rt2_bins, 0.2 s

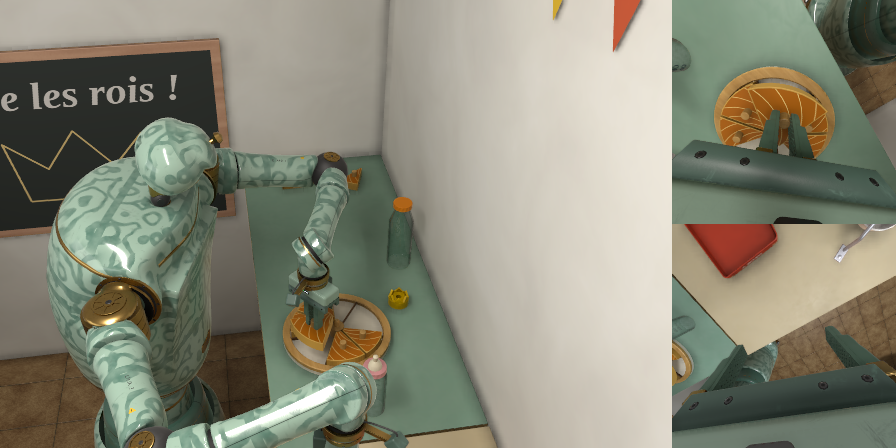R 523 -410 251, 0 0 -100, 0 -100 0, 110. L 393 71 102, 0 -1 -100, -83 56 -1, 14. Base. Camera 602 -1085 1293, -11 78 -61, 99 14 1

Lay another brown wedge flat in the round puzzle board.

0 128 128 128 128 128 128 0 128 129 126 128 128 130 255 128 128 128
